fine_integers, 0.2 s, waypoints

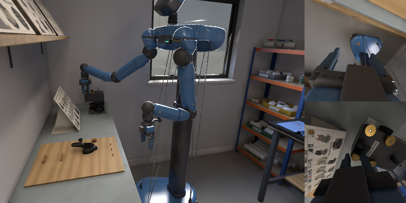R 500 -653 1060, 0 -1 -100, -90 -45 0, 33. L 300 234 954, 0 0 -100, 0 -100 0, 94. Base. Camera 758 1171 1541, -44 -85 -30, -89 45 4
50048,-65252,106045,26679,-16524,109,3334,29951,23387,95421,-31400,-49,-38,9400,0,0,0

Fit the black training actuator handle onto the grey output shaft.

50048,-65252,107045,26752,-16429,82,3333,29950,23393,95329,-31416,1,9,9400,-1,-14,-2
